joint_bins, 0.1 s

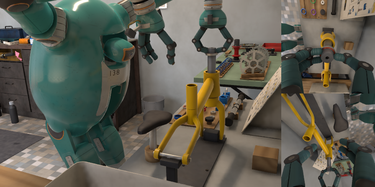R joints 105 83 -70 127 111 -70 -92, 384 -145 361, 12 33 -94, -94 34 0, 58, tips 0 -38 145, 12 37 147, -12 37 147. L joints 122 52 -94 95 -66 81 66, 472 83 337, 0 -1 -100, 100 2 0, 24, tips 0 21 128, 12 -20 129, -12 -20 129. Torso joints 464. Base. Camera 743 -920 522, -47 83 -30, 88 47 -6

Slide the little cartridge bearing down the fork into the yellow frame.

128 128 128 128 128 128 128 116 128 128 128 128 128 128 128 128 128 125 127 127 129 125 125 129 55 128 128 128 128 128 129 128 128 128 128 128 128 128
